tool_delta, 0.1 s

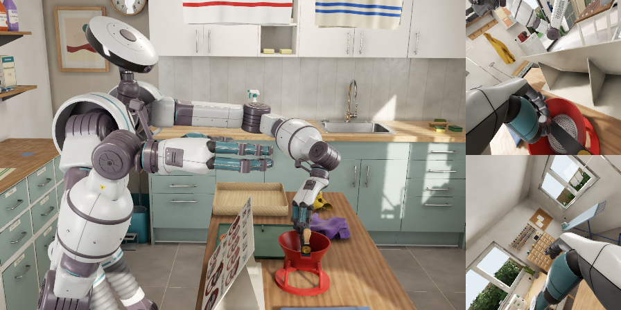R 24 220 880, 87 6 50, 50 -3 -87, 119, tips 21 -14 152, 30 130 154, 6 130 155. L 240 616 1384, 3 100 -4, 54 2 84, 12, tips 21 -39 153, 34 -70 154, 9 -71 153. Base. Camera 1612, 0 26 97, 100 -1 0

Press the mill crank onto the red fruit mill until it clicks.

R500502502 L500501508500501500489t505463485i496518493m499516493 B500500500
